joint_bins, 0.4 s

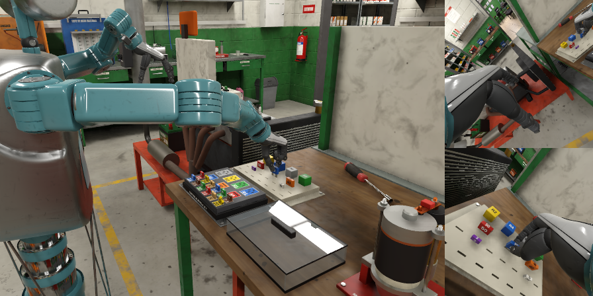R joints 99 32 -111 75 -124 44 -115, 677 -210 52, 9 0 -100, 100 0 9, 0, tips 15 37 124, 18 56 125, 6 44 67. L joints 98 47 -56 128 73 -109 71, 443 187 288, 0 0 -100, -100 0 0, 96, tips 15 12 123, 21 -106 124, 4 -106 125. Torso joints 287. Base. Camera 72 -958 480, 45 82 -36, 87 -49 -2

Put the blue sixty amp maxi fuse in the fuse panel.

150 143 124 179 119 156 158 0 128 128 129 128 128 128 128 128 126 128 128 128 128 128 128 128 255 128 128 128 128 128 128 128 128 128 127 128 128 128
